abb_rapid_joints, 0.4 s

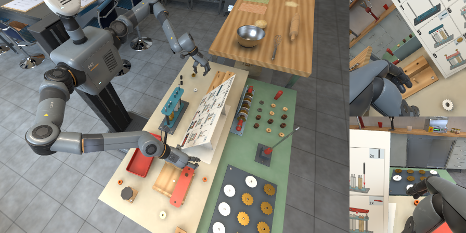R joints 74 70 -89 97 55 -28 97, 713 -199 130, 15 51 -85, 96 -29 -1, 96, tips 16 -14 122, 29 102 125, 6 106 125, -13 40 67. L joints 59 98 -74 124 54 -48 68, 565 340 133, 0 0 -100, -99 -13 0, 37, tips 17 -20 124, 26 -74 124, 6 -74 124, -13 -41 67. Torso joints 613. Base. Camera 799 -430 857, -27 46 -85, 89 44 -5
T_ROB_R: MoveAbsJ [74.2,70.3,-89.5,97.0,54.9,-27.7,96.5], vmax, fine, tool0;
T_ROB_R: g_MoveTo 96.0;
T_ROB_R: Set_thumb [16.1,-13.6,121.5];
T_ROB_R: Set_index [28.7,102.3,124.7];
T_ROB_R: Set_middle [5.6,106.3,124.6];
T_ROB_R: Set_ring [-13.1,39.9,66.5];
T_ROB_L: MoveAbsJ [58.6,97.9,-74.0,124.2,54.2,-48.2,67.5], vmax, fine, tool0;
T_ROB_L: g_MoveTo 37.4;
T_ROB_L: Set_thumb [17.0,-20.1,123.9];
T_ROB_L: Set_index [26.0,-74.2,124.5];
T_ROB_L: Set_middle [5.6,-73.8,124.3];
T_ROB_L: Set_ring [-13.1,-40.7,67.0];
Set_torso [612.6];
Set_base [0.0,0.0,0.0];

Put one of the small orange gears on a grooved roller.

T_ROB_R: MoveAbsJ [76.0,70.0,-91.6,94.7,63.1,-24.1,86.9], vmax, fine, tool0;
T_ROB_R: g_MoveTo 68.7;
T_ROB_R: Set_thumb [16.5,2.7,123.2];
T_ROB_R: Set_index [27.1,86.1,125.3];
T_ROB_R: Set_middle [5.6,86.0,124.6];
T_ROB_R: Set_ring [-13.2,39.9,66.6];
T_ROB_L: g_MoveTo 37.8;
T_ROB_L: Set_thumb [17.0,-19.8,123.9];
T_ROB_L: Set_index [25.9,-74.3,124.2];
T_ROB_L: Set_middle [5.6,-73.5,124.4];
T_ROB_L: Set_ring [-13.2,-40.7,67.1];
